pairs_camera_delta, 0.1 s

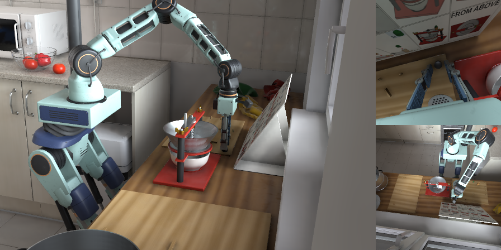R 140 64 1638, -3 94 34, -25 32 -91, 38. Base. Camera 663, 3 -94 -34

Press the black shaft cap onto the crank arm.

position x=+0 y=+8 z=+3 rotation rx=+0.0 ry=+0.0 rz=-0.1 | base forward=+0 left=+0 turn_left=+0.0
